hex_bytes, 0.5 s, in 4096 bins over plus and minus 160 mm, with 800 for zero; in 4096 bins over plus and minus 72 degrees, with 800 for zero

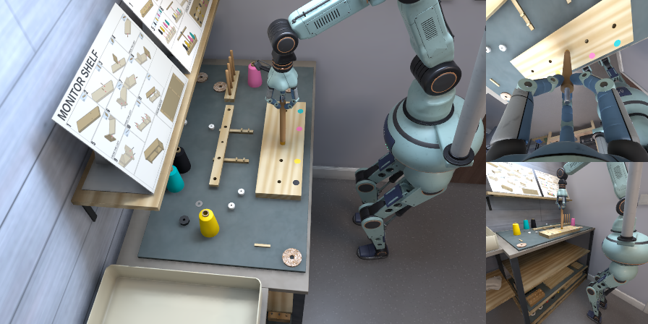R 55 951 965, 0 100 0, 91 0 41, 13, tips 0 -14 145, 13 6 145, -13 8 146. Base. Camera 2053, -6 79 61, 100 8 0

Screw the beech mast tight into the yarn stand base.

8027F77E18018007E7DCA8006878D19C98E394964991894D800800800
